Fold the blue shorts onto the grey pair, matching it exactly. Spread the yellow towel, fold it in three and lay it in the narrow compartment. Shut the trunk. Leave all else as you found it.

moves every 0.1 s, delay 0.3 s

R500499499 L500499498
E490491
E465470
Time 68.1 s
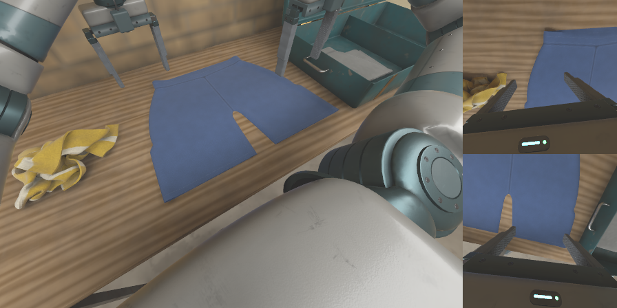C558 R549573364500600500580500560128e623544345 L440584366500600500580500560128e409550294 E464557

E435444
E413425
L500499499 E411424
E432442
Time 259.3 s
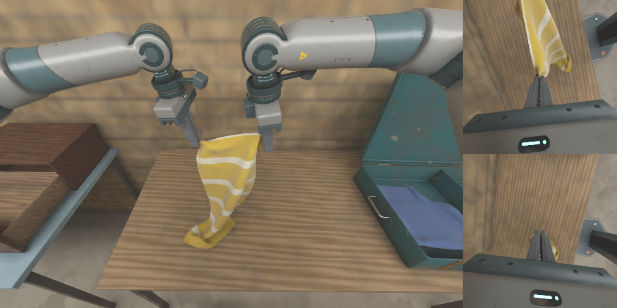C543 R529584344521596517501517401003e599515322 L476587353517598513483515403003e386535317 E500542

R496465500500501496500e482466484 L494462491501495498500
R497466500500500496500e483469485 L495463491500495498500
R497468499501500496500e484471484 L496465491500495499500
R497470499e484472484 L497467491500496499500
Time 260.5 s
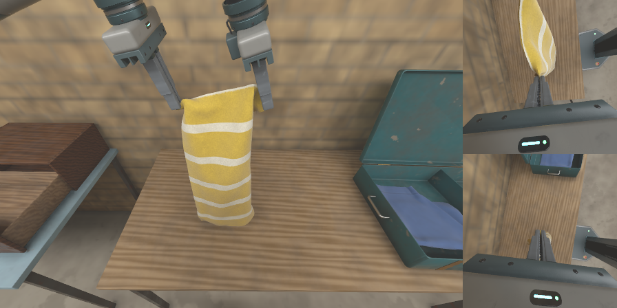C543 R526554345533593516500517401003e584486307 L471554346520597516497517402003e383519309 E500542

hold
L501499499
hold
hold
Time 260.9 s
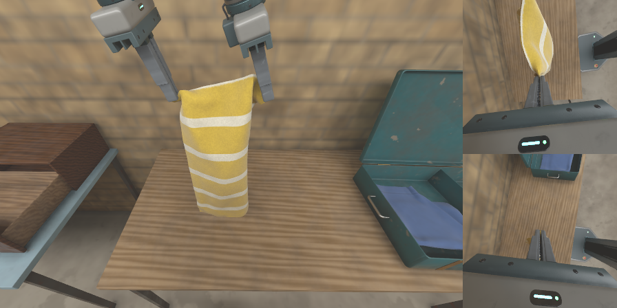C543 R525549345535592516501517401003e582484305 L471549345521596517500517401003e383517308 E500542

hold
hold
R503499499 L503499498
hold
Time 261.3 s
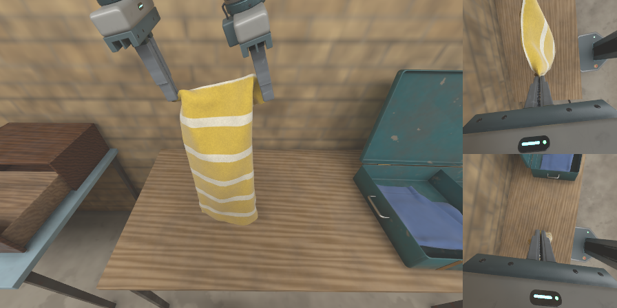C543 R525549345535592516501517401003e582484305 L471549345521596517500517401003e383517307 E500542

R503499498
hold
hold
hold
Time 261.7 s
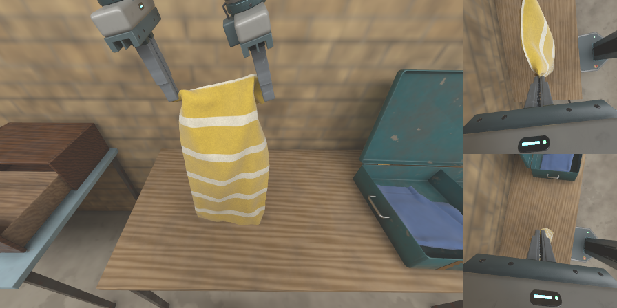C543 R526549345535592516501517401003e583484305 L471549344521596517500517401003e384516308 E500542

hold
hold
hold
hold
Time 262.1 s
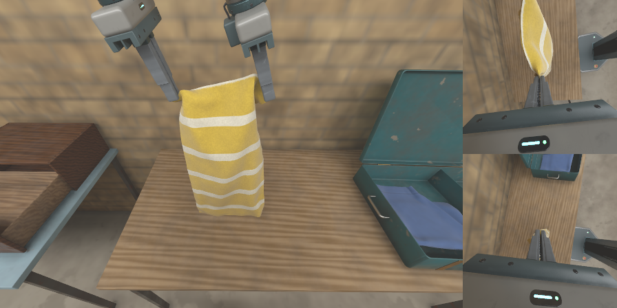C543 R526549345535592516501517401003e583484305 L472549344521596517500517401003e384516308 E500542

hold
hold
hold
hold
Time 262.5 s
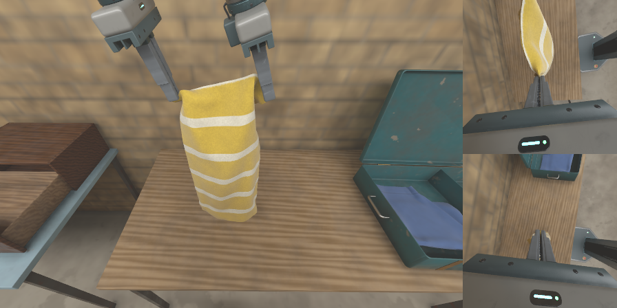C543 R526549345535592516501517401003e583484305 L472549344521596517500517401003e384516308 E500542

hold
hold
hold
hold
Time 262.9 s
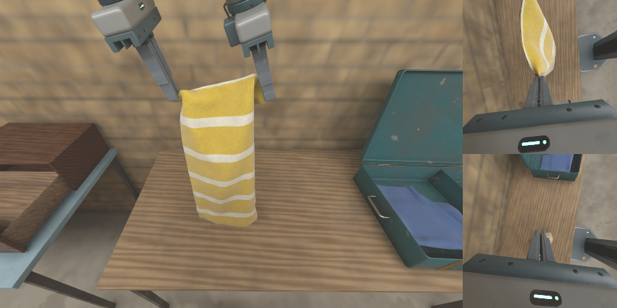C543 R526549345535592516501517401003e583484305 L472549344521596517500517401003e384516308 E500542

hold
hold
hold
hold
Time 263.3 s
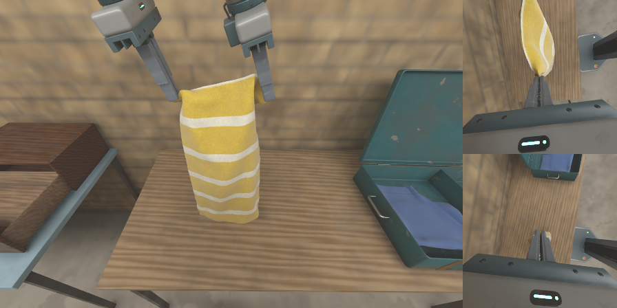C543 R526549345535592516501517401003e583484305 L471549344521596517500517401003e384516308 E500542

hold
hold
hold
hold
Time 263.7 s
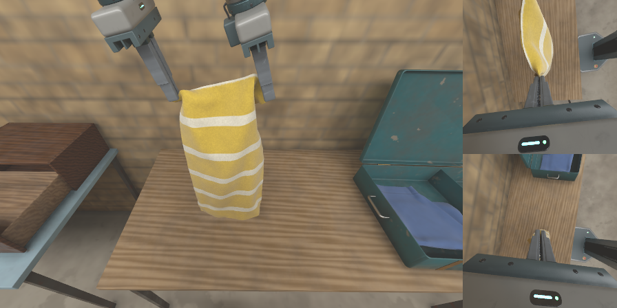C543 R526549345535592516501517401003e583484305 L471549344521596517500517401003e384516308 E500542

hold
hold
hold
hold
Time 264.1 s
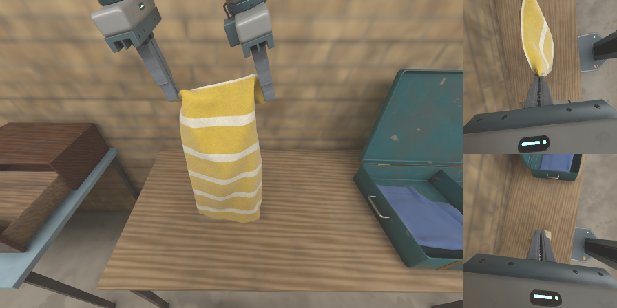C543 R526549345535592516501517401003e583484305 L471549344521596517500517401003e384516308 E500542

hold
hold
hold
hold
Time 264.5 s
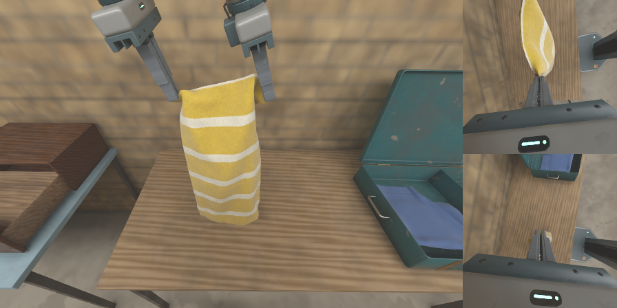C543 R526549345535592516501517401003e583484305 L471549344521596517500517401003e384516308 E500542

hold
hold
hold
hold
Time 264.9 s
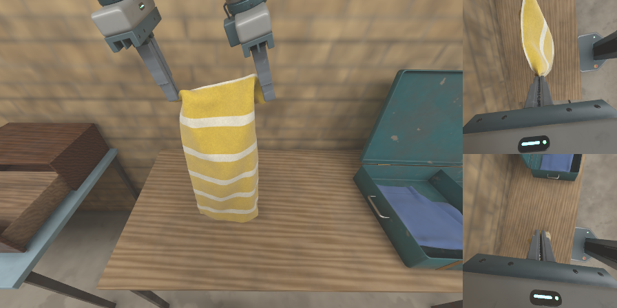C543 R526549345535592516501517401003e583484305 L471549344521596517500517401003e384516308 E500542

hold
hold
hold
hold
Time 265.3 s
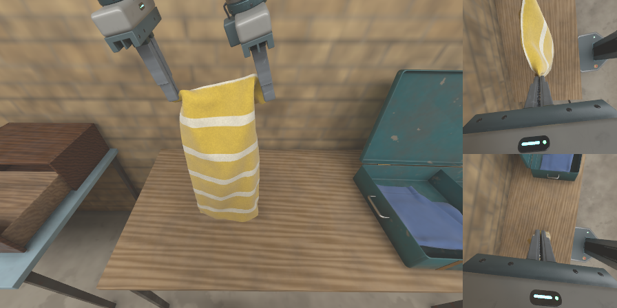C543 R526549345535592516501517401003e583484305 L471549344521596517500517401003e384516308 E500542

hold
hold
hold
hold
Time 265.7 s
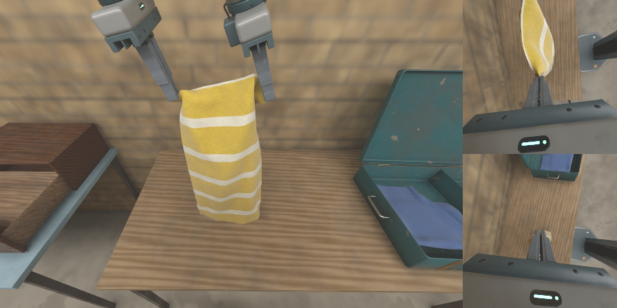C543 R526549345535592516501517401003e583484305 L471549344521596517500517401003e384516308 E500542

hold
hold
hold
hold
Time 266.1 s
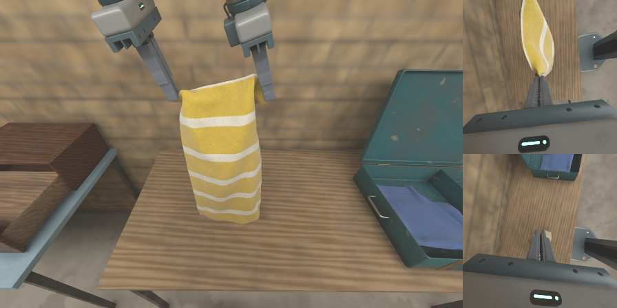C543 R526549345535592516501517401003e583484305 L471549344521596517500517401003e384516308 E500542

hold
hold
hold
hold
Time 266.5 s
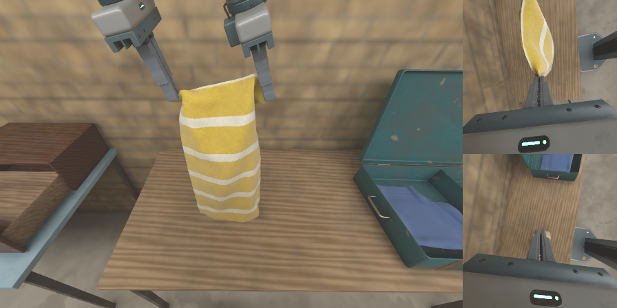C543 R526549345535592516501517401003e583484305 L471549344521596517500517401003e384516308 E500542

hold
hold
hold
hold
hold
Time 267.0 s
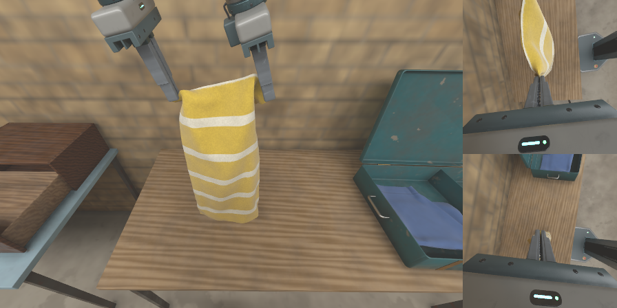C543 R526549345535592516501517401003e583484305 L471549344521596517500517401003e384516308 E500542

hold
hold
hold
hold
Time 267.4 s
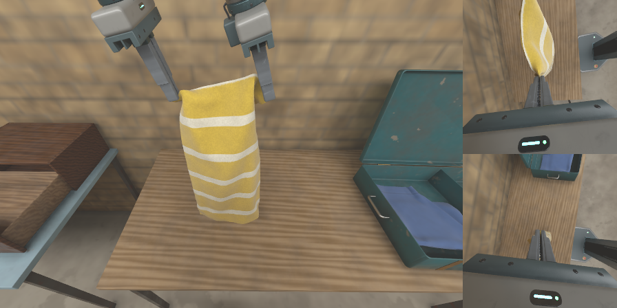C543 R526549345535592516501517401003e583484305 L471549344521596517500517401003e384516308 E500542

hold
hold
hold
hold
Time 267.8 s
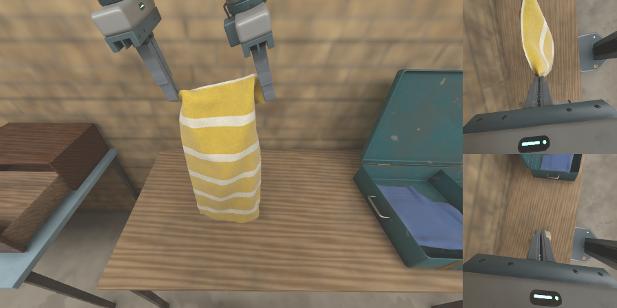C543 R526549345535592516501517401003e583484305 L471549344521596517500517401003e384516308 E500542

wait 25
R502500499500501499500e496498499 L501498498
R503500499500501498500e493494496 L500497498500500499500
R504500499501501496500e490492494 L499497498500500497500
R504499498501501496500e489492494 L498496498501500496500
R505500498501501495500e489495497 L498496498501501496500
R505500498500501494500e488496499 L498496498500501496500
R506501498500501493500e486496499 L499496498500501496500
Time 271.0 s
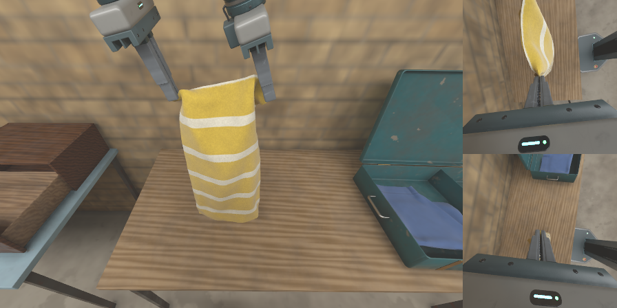C543 R526549345537592516500517401003e581482304 L471549344522596517500517401003e383517307 E500542

R507500499500501493500e485494496 L498496499500500495500
R507500499500501493500e484493494 L498495499500500495500
R506499498500501493500e484494494 L497495498500501495500
R506500498500501494500e486496497 L498494498500501495500
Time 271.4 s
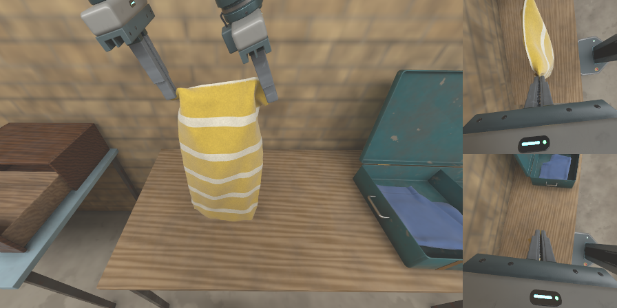C543 R528550345543589516501517402003e578480302 L470548344526595517500518402003e380518306 E500542

R506500499501502494500 L498495498500501496500
R506500499501501495500 L499495499500500496500
R506500499500501495500 L499497499500500497500
R506500498500501496500 L499497499500500497500
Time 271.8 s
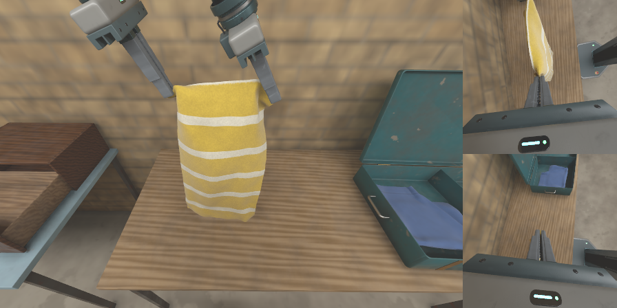C543 R530550345551585515501517402003e572477300 L469546344533593517500518402003e377521304 E500542

R505500498500501496500
L500498498500500498500
L501498498
hold
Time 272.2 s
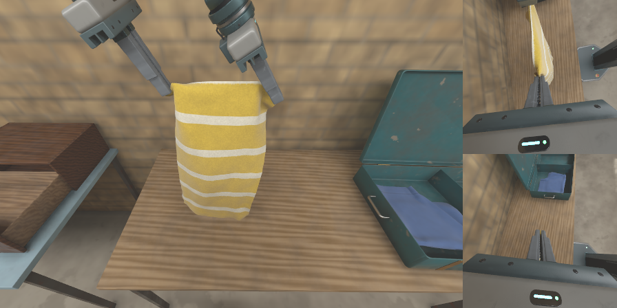C543 R531550345556582515501517402003e569477300 L468545344536592517501517402003e375522303 E500542

hold
hold
R501499499
hold
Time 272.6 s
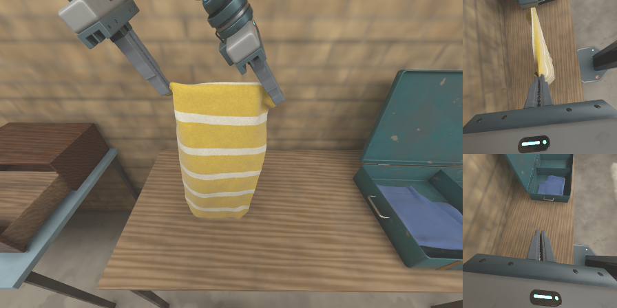C543 R532550345557580515501518402003e569477300 L468545344537591517501517402003e374523303 E500542

hold
hold
hold
hold
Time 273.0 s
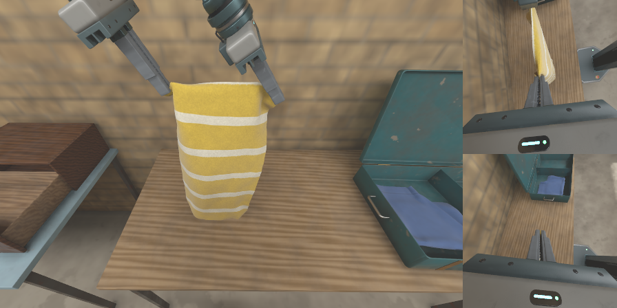C543 R532550345557581515501518402003e569477300 L468545344537591517501517402003e374523303 E500542

hold
R502496499 L501496498
R502490499e500493502 L501490498e501491501
R501482498e500484502 L501481498e501483501
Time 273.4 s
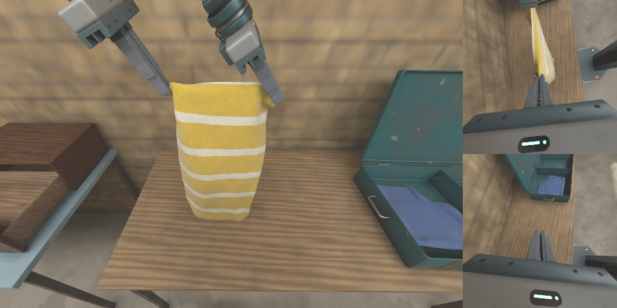C543 R532550345557581515501518402003e569477300 L468545344537591517501517402003e374523303 E500542

R501473498e499476502 L502473499e501475501
R501467498e500473501 L502467498e502471502
R502466498e500473501 L501466499e502471502
R502469499e500474502 L501468499e502472502
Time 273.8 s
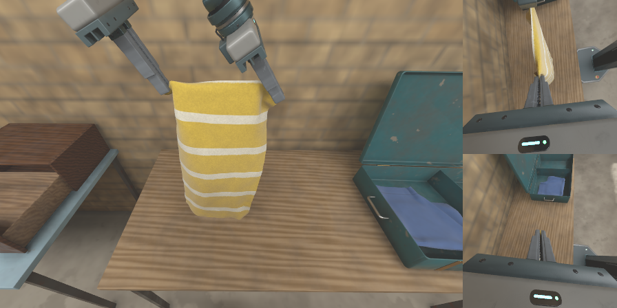C543 R532550345557581515501518402003e569477299 L468545344537591517501517402003e375522302 E500542

R502471499e499474502 L501470499e501473501
R501473499e499475502 L501472499e501474501
R501472498e499475502 L501472499e501474501
R501473498e499476502 L501473498e501475501
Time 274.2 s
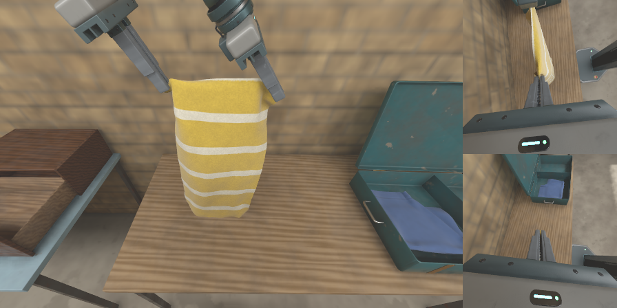C543 R532548345557581515501518402003e569477299 L468543344537591517501517402003e375522303 E500542

R502474498e500476502 L502473498e501476502
R502475498e499476503 L502475498e500476502
R502479499e499476504 L502479499e499477502
R501486499e499483505 L501485499e499484501
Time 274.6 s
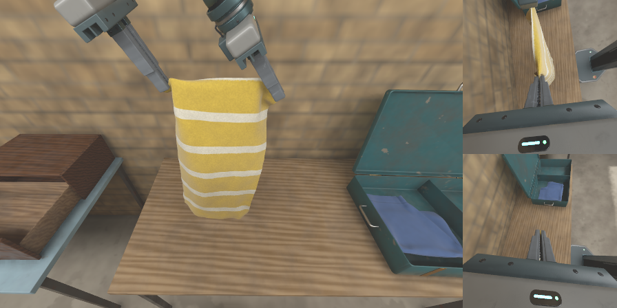C543 R532548345557581515501518402003e569477299 L468543344537591517501517402003e375522302 E500542

R501493499
L501497498
hold
hold
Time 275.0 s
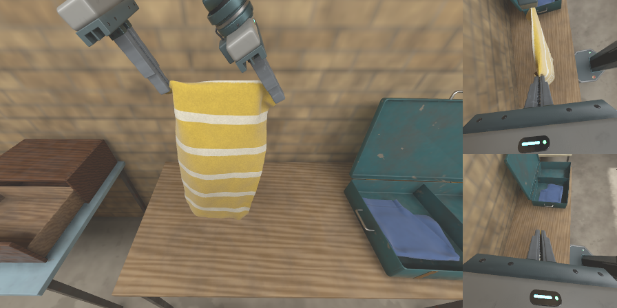C542 R532550345557581515501518402003e569477300 L468545344537591517501518402003e374523303 E500542

hold
hold
B501500500
B508500500
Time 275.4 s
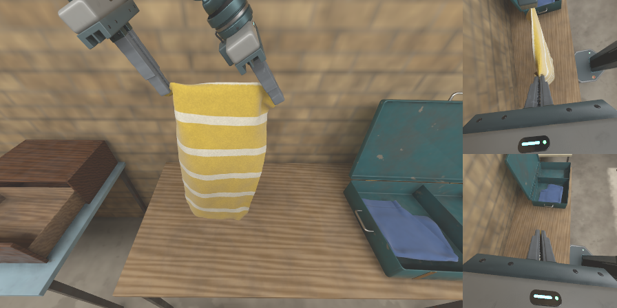C543 R532550345557581515501517402003e569477300 L468545344537591517501517402003e374523302 E500542

B520500500
B532500500
B540500500
B544500500
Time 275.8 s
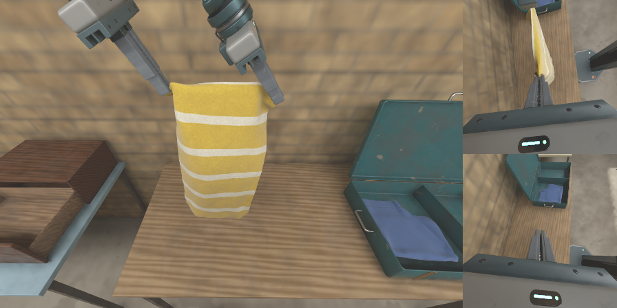C542 R532550345557581515501518402003e569477301 L468545344537591517501518402003e374523304 E500542

B543500500
B538500500
B529500501
B517500501
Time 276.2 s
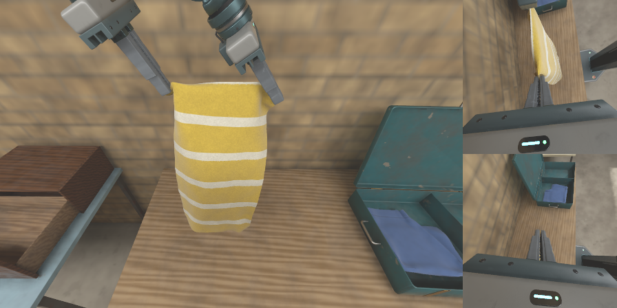C543 R532551346557581515501517402003e569478301 L468546345537591516501517402003e375523303 E500542

hold
L501498495
hold
hold
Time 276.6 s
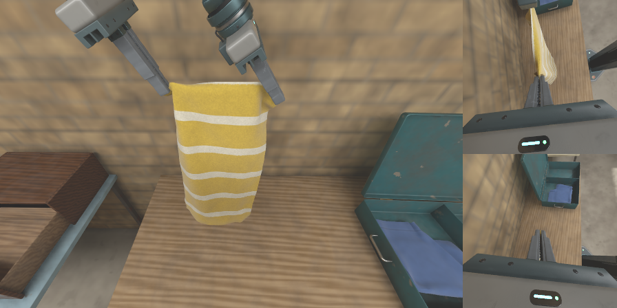C543 R532550343557581515501517402003e569477297 L468545343537591516501517402003e374522300 E500542

hold
hold
hold
hold
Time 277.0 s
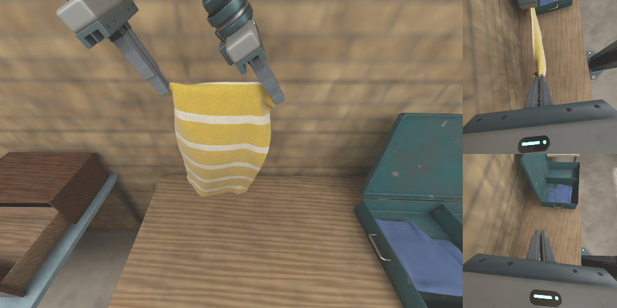C542 R532550345557581515501518402003e569477301 L468545344537591517501518402003e374523304 E500542

hold
hold
hold
hold
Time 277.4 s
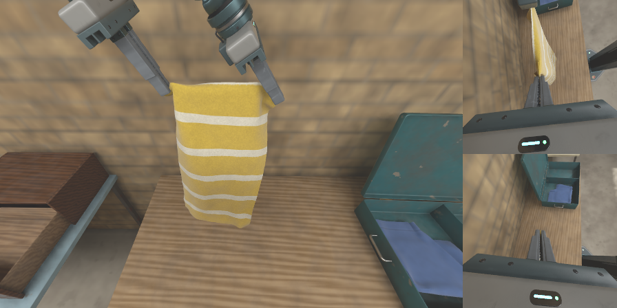C543 R532550345557581515501517402003e569477299 L468545344537591516501517402003e374523302 E500542

hold
hold
R501499499 L501499499
R501499500 L501499500501500500500
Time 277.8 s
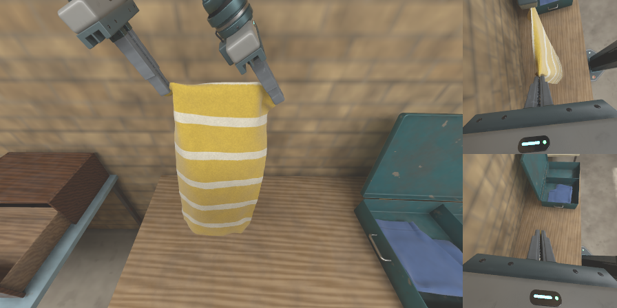C543 R532550345557581515501518402003e569477300 L468545344537591517501518402003e374523303 E500542

R501500503501500500500 L501499503
R502501507502500500500 L502500507501500500500
R502502512 L502501512502500500500
R502502515502500500500 L502503516
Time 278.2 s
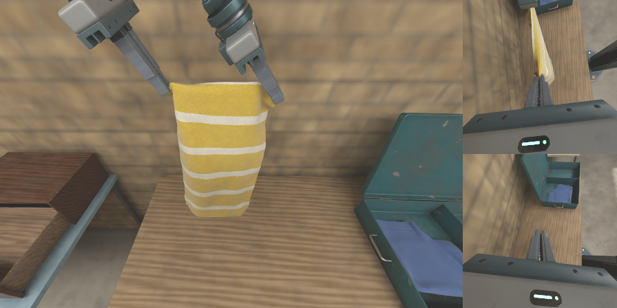C543 R531550345557581515501518402003e569477300 L468545344537591517501518402003e374523303 E500542

R502503519503500500500 L501503519503500500500
R501504521504500500500 L501503521503500500500
R501504524504500501500 L501504524504499500500
R501504527505500500500 L501504527504499500500
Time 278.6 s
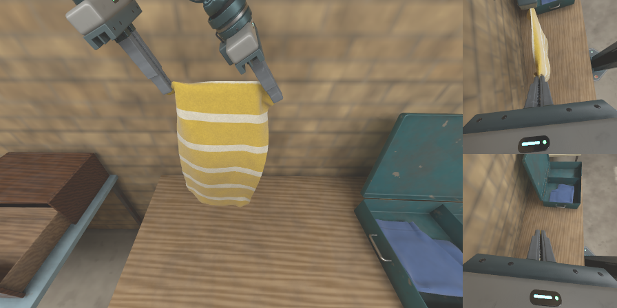C543 R532551349558580516500519402003e568479301 L468546348538591518501519402003e375524304 E500542

R502505530505500500500 L502505530505500500500
R502506532505499500500e491511512 L502505532505500500500e507505508
R502506534505499500500 L502506534505500500500
R502506535506499501500 L501506535506499500500
